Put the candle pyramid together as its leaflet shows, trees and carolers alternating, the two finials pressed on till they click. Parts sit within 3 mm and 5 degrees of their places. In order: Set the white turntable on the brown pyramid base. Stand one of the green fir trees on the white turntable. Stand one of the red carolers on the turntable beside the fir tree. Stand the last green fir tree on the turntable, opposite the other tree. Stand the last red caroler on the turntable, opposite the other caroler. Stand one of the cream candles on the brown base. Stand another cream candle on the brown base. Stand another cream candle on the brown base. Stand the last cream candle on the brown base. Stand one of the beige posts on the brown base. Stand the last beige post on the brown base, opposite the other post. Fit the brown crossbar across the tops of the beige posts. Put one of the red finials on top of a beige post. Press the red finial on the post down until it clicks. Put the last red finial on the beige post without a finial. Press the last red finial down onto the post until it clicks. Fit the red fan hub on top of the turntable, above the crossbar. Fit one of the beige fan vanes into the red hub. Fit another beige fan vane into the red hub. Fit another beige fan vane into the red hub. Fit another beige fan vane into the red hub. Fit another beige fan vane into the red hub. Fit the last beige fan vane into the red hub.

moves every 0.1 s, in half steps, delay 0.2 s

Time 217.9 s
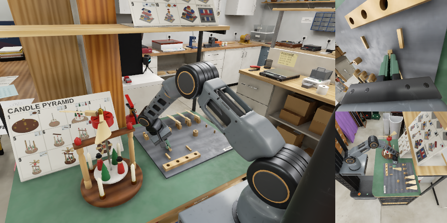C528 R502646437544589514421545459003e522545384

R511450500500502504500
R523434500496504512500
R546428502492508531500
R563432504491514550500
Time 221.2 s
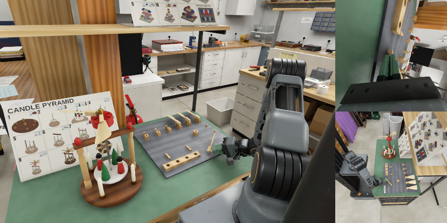C528 R557649434421544543453412505003e591544395

hold
R500500500500500500510
hold
hold
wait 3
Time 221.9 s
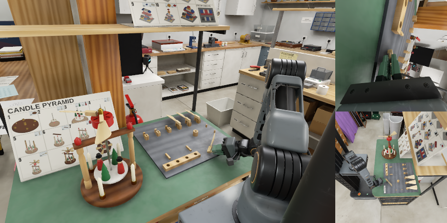C528 R557649434421544543453412505013e592544395

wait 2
R502500499
R506500498
R511500494
R514498492
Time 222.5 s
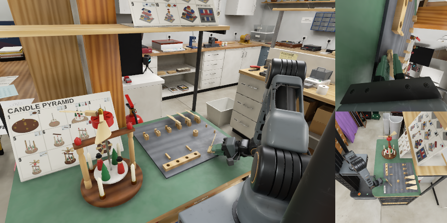C528 R558649433421544543453412505013e592544395

R518496491
R521494488
R523488487
R522482490
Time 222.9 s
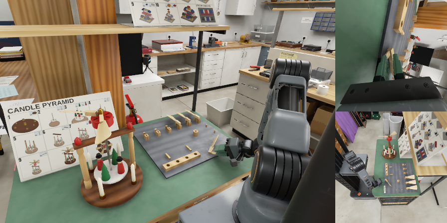C528 R562648431421544543453412505013e595543393

R518482491
R514486491
R507490495
R504494499
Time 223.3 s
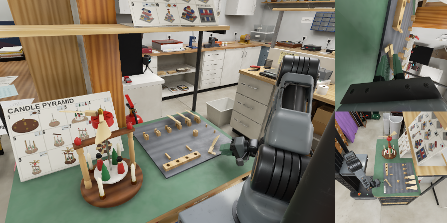C528 R566644429421544543453412505013e597540390

hold
hold
hold
hold
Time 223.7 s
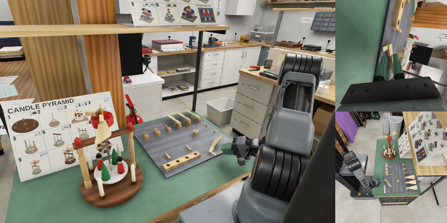C528 R566644429421544543453412505013e598539389

R501496508499500498503
R503490518495498493500
R507488529488496485500
R508488538481496479500
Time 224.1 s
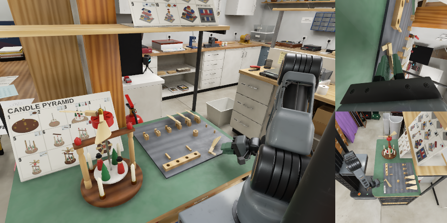C528 R567643431422547542451413506013e596538389

R509488546471498475500
R510490550466498472500
R509494548467498476500
R507500542470502482500
